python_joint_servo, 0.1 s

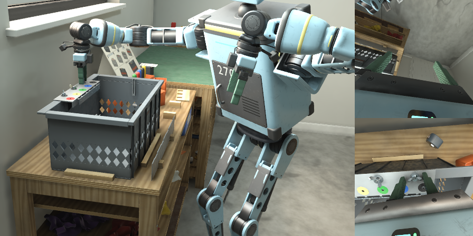R joints 90 64 -61 80 79 -100 -132, 510 -506 254, 0 0 -100, -59 -81 0, 44. L joints 142 66 -100 132 -72 86 -152, 367 249 383, 16 -13 -98, 62 78 0, 110. Torso joints 460. Base. Camera 1143 991 703, -57 -74 -36, -80 60 5
right.servo_j([1.570, 1.124, -1.057, 1.391, 1.385, -1.742, -2.300])
right.gripper.move(0.044)
left.servo_j([2.482, 1.145, -1.739, 2.300, -1.263, 1.494, -2.659])
left.gripper.move(0.110)
torso.move(0.460)
base.move(0.000, 0.000, 0.000)

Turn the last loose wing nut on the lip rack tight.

right.servo_j([1.590, 1.125, -1.088, 1.381, 1.403, -1.734, -2.737])
left.servo_j([2.479, 1.145, -1.741, 2.300, -1.266, 1.492, -2.659])
